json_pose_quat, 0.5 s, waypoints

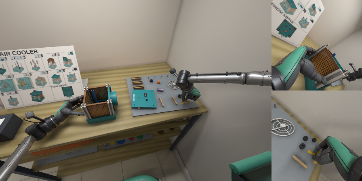R 454 -425 52, 0 0 -100, 10 -99 0, 1, tips 15 34 125, 16 56 126, 6 44 65, -9 40 58, -21 40 52. L 519 163 84, -1 -100 0, -100 1 0, 96, tips 15 13 122, 21 -107 124, 4 -108 124, -13 -108 121, -28 -105 102. Base. Head -14 41. Camera 109 -20 548, 69 -18 -70, -23 -97 1
{"right": {"position": [0.454, -0.425, 0.052], "rotation": [0.001, 0.999, 0.051, -0.001], "gripper": 0.001, "thumb": [0.015, 0.034, 0.125], "index": [0.016, 0.056, 0.126], "middle": [0.006, 0.044, 0.065], "ring": [-0.009, 0.040, 0.058], "little": [-0.021, 0.040, 0.052]}, "left": {"position": [0.519, 0.163, 0.084], "rotation": [0.504, 0.496, -0.504, 0.497], "gripper": 0.096, "thumb": [0.015, 0.013, 0.122], "index": [0.021, -0.107, 0.124], "middle": [0.004, -0.108, 0.124], "ring": [-0.013, -0.108, 0.121], "little": [-0.028, -0.105, 0.102]}, "base": [0.000, 0.000, 0.000], "head": [-0.237, 0.719]}

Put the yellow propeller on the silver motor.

{"right": {"position": [0.461, -0.386, 0.065], "rotation": [-0.084, 0.996, 0.044, 0.003], "gripper": 0.000, "thumb": [0.016, 0.044, 0.122], "index": [0.018, 0.046, 0.123], "middle": [0.006, 0.045, 0.062], "ring": [-0.010, 0.041, 0.057], "little": [-0.021, 0.041, 0.052]}, "left": {"position": [0.519, 0.163, 0.085], "rotation": [0.500, 0.496, -0.508, 0.497], "thumb": [0.016, 0.012, 0.123], "middle": [0.004, -0.108, 0.125]}, "base": [0.001, 0.000, 0.000], "head": [-0.235, 0.719]}
